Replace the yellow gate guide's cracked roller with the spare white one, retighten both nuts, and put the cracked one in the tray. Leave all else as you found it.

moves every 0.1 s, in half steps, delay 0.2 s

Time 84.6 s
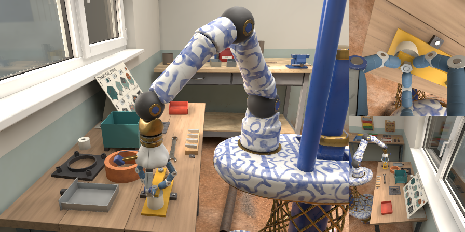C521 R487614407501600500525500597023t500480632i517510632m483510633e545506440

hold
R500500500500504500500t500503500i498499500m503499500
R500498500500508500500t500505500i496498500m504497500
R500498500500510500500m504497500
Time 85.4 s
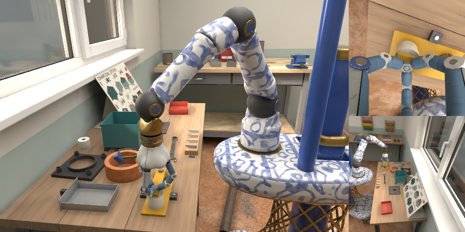C521 R487614407500600500523500597015t500484633i513508633m487507633e545506440

R500500500500380500500t500504498i495497496m506497496
R498500499500380500500t500506497i493496495m508496495
R498500499500380500500
R500498500500380500500i494496496
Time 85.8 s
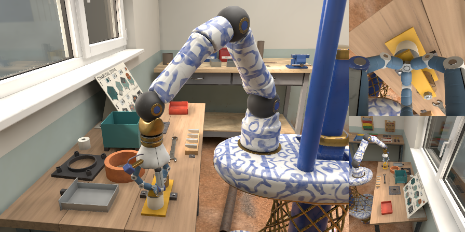C521 R487614407500600500450500587014t500484632i513508632m488506633e543505444

R500498500500380500500
R500498500500378500500
R500498500500378500500
R500500500501380498500
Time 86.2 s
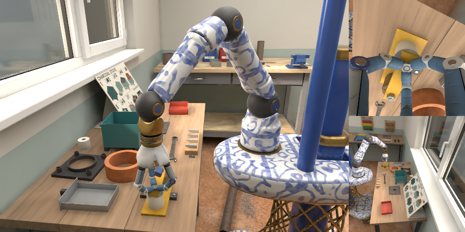C521 R487614407500600500401500516013t500485632i512508632m488506633e539505448

R500500500501380498500
R500498500500380500500
R502498501500380500500
R502500501500380500500
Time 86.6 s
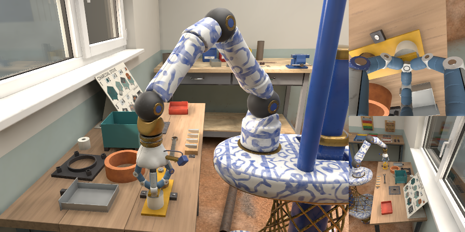C521 R487614407500600500425501433013t500485632i512508632m488506633e535506453

R500500500500380500500
R499498502500380500500
R499498502500380500500
R501500502500380500500
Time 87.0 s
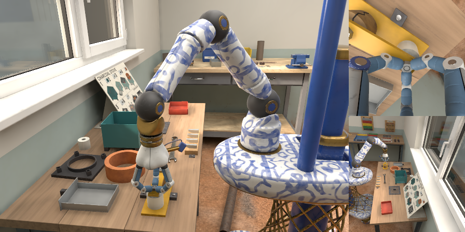C521 R487614407500600500505500400013t500485632i512508632m488506633e532507458

R502500501500380500500e474516532
R500500500500380500500
R499498502500380500500
R499500502500380500500
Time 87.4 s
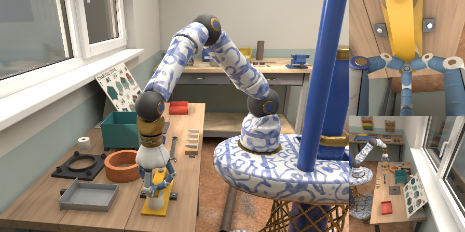C521 R487614407500600500580500440013t500485632i512508632m488506633e527510464

R499500502500388500500m508497495
R499498502500430500500
R499500502500474500500
hold
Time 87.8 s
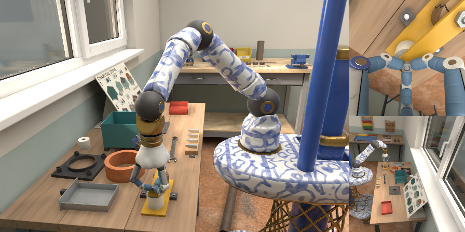C521 R487614407500600500598499518013t500485632i512508632m488507633e522514470

hold
Rt500503498i496497497m506498496
Rt500501499i498499499m502499499
Rt500499500i501500500m499500500
R499500502500510500500t500499500i501501500m499500500
R500500500500550500500t500498500i502501500m499501500
R500500500500594500500t500497500i502501500m499501500
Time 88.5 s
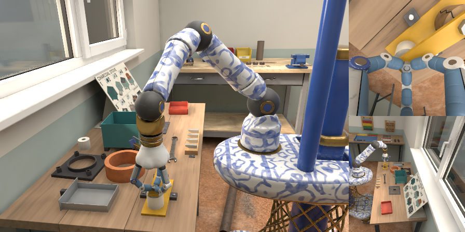C521 R487614407500600500597499523015t500484632i513508632m486507633e521514470

R500500500500614500500t500497500i503502500m498501499
R500498500500618500500i502501500m498501499
R500498500500618500500m498501499
R500498500500618500500
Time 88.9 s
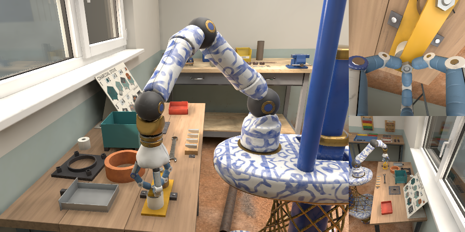C521 R487614407500600500595500467020t500482632i515509632m485509633e524512467

R500500500500618500500i501500500
R500500500500618500500
R500500500500618500500
R502498501500618500500
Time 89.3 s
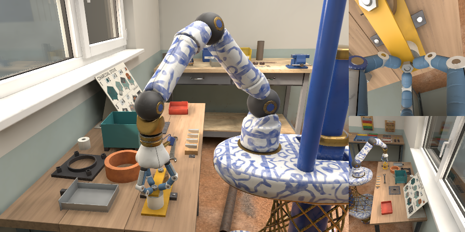C521 R487614407500600500536500407022t500481632i516510632m483510632e529508461

R500498500500618500500t500499500
R500500500500618500500
R500500500500618500500
R500500500500618500500
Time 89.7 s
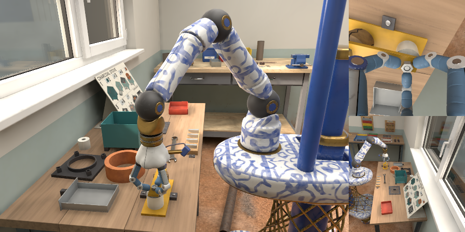C521 R487614407500600500451500413023t500481632i517510632m483510632e534506456

R500498500500618500500
R500498500500618500500
R500500500500618500500
R500500500500618500500
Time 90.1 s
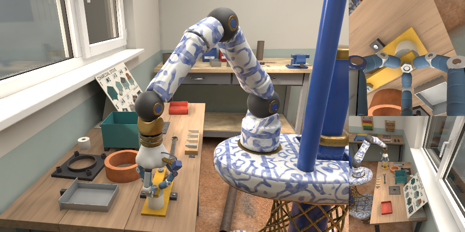C521 R487614407501600500402501481024t500480632i517510632m483510632e537506451

R500500500500618500500
R502500501499618502500
R502500501499618502500
R499498502500618500500
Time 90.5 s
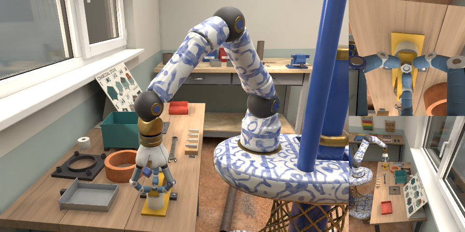C521 R487614407501600500423501563024t500480632i517510632m483510632e541505446

R499500502500618500500
R500500500500610500500
R501500498500568500500
R500498500500526500500
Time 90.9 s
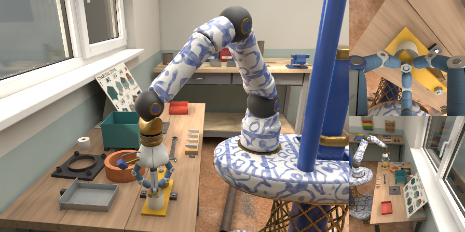C521 R487614407500600500509500600024t500480632i517510632m483510632e545506440

hold
hold
R502500499500506500500t500503500i498498500m502499500
R502500501500516500500t500505500i496497500m504498500
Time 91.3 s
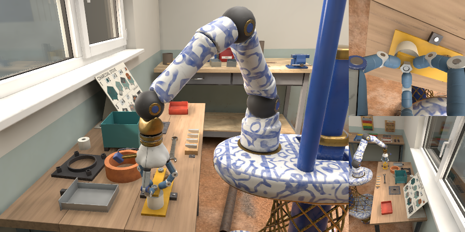C521 R487614407500600500530500595024t500480632i517510632m483510632e546506440

R500500500500520500500
R500500500t500504500i496498500m504498500
R500500500500466500500t500499500i496498500m504498500
R502500501500418500500t500499500i499500500m501500500
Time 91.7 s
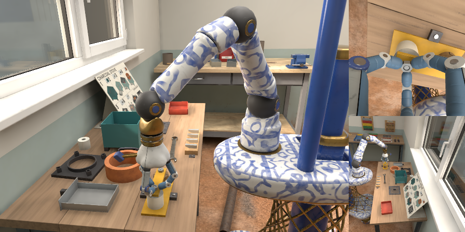C521 R487614407500600500538500592017t500484632i514508632m486508632e546506439

R499500502500392500500t500501499i497498498m502499498
R500500500500388500500t500504498i495496496m505498496
R500500500500388500500t500506497i493495495m507497495
R500500500500388500500i494495495
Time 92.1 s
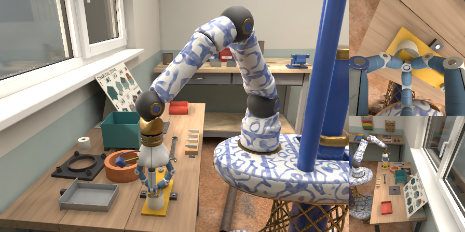C521 R487614407500600500492500600015t500483632i513508633m487507633e544505442

R500498500500388500500m506497496
R500498500500388500500
R500498500500388500500
R502498501500386500500
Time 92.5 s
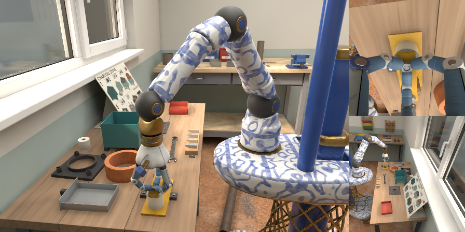C521 R487614407500600500415500553013t500485632i512508632m488507632e540505447

R502498501500388500500
R502500501500388500500
R502500501502388501500
R502498501502388501500
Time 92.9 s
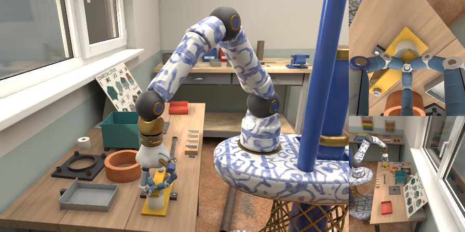C521 R487614407500600500401500483013t500485632i512508632m488507632e538505451

R502498501501388498500
R502498501501388498500
R502498501500388500500i495494496
R502498501500388500500e477508528
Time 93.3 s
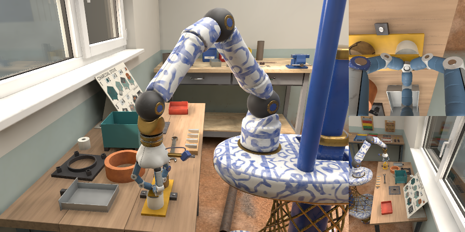C521 R487614407500600500446501416013t500485632i512508632m488507632e534506455

R502500501500388500500
R501500502500388500500
R501498502500388500500
R501498502500388500500
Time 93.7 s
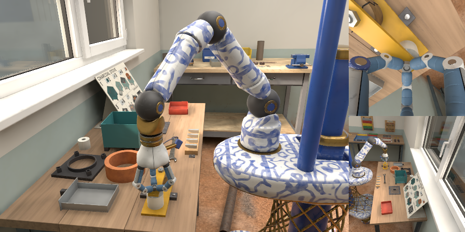C521 R487614407500600500526500403013t500485632i512507632m488507632e530508461

R501500502500388500500
R502500501500388500500
R500498500500388500500
R499498502500394500500
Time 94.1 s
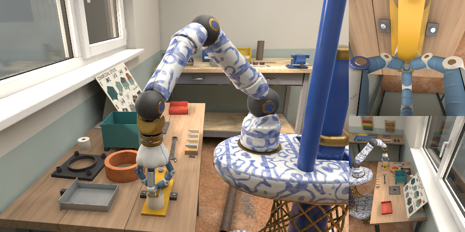C521 R487614407500600500589500454013t500485632i512507632m488507632e525511466

R499500502500434500500
R499500502500476500500
hold
Rt500503498i497496497m503498498
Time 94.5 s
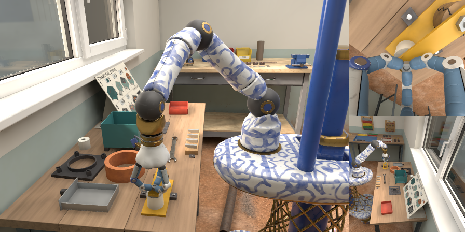C521 R487614407500600501598500521013t500485632i512507632m488507632e521514470

Rt500502499i497497498m502498499
Rt500501500i499499500m501499500
Rt500499500i501500500m500501500
Rt500499500i501501500m499501500
R500500500500508500500t500498499i502501499m499501499
R500500500500548500500t500497499i502501499m498501499
R500500500500592500500t500497500i502501500
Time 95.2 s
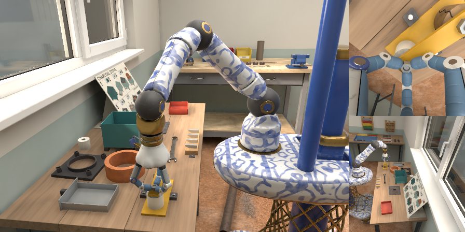C521 R487614407500600501598500522016t500484632i514508632m486508632e521514470

R502500501500614500500t500499500i502501500m498501500
R500498500500618500500
R500498500500618500500
R500498500500618500500
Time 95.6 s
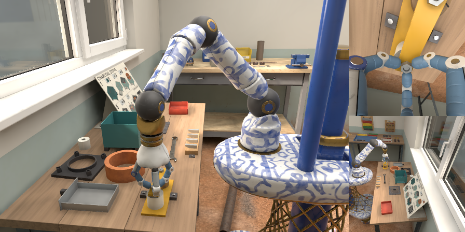C521 R487614407500600501590500457021t500481632i516509632m484509632e525511467

R500500500500618500500t500499500
R500500500500618500500t500499501i501501501m499500501
R500498500500618500500
R502498501500618500500
